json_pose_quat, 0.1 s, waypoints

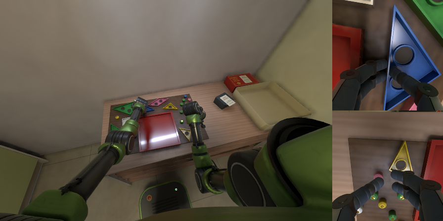R 457 -320 132, -1 0 -100, -9 100 0, 12, tips 0 -15 145, 12 14 147, -12 14 147. L 745 17 31, 9 0 -100, 100 3 9, 1, tips 0 9 146, 12 -8 147, -12 -8 147. Base. Camera 106 -20 868, 58 -15 -80, -25 -97 0
{"right": {"position": [0.457, -0.320, 0.132], "rotation": [0.003, 0.043, -0.999, 0.000], "gripper": 0.012, "thumb": [0.000, -0.015, 0.145], "index": [0.012, 0.014, 0.147], "middle": [-0.012, 0.014, 0.147]}, "left": {"position": [0.745, 0.017, 0.031], "rotation": [0.032, 0.697, 0.715, 0.033], "gripper": 0.001, "thumb": [0.000, 0.009, 0.146], "index": [0.012, -0.008, 0.147], "middle": [-0.012, -0.008, 0.147]}, "base": [0.000, 0.000, 0.000]}

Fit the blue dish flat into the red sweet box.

{"right": {"rotation": [0.001, 0.036, -0.999, -0.001]}, "left": {"position": [0.746, 0.017, 0.032], "gripper": 0.000, "thumb": [0.000, -0.017, 0.129], "index": [0.012, 0.013, 0.135], "middle": [-0.012, 0.013, 0.135]}}
